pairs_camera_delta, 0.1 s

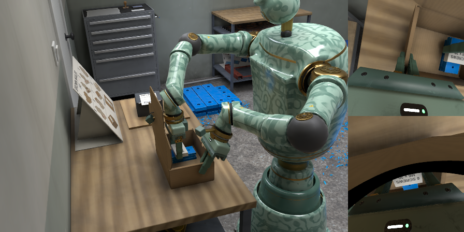R 9 123 1266, 6 89 45, -26 -42 87, 74. L 92 173 1137, -41 86 31, -25 -44 86, 9. Base. Camera 736, -6 -89 -46

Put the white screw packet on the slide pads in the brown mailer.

R: position x=+0 y=+1 z=+1 grip=+15 | L: position x=+0 y=+1 z=+0 rotation rx=+0.1 ry=+0.0 rz=-0.1 grip=-9
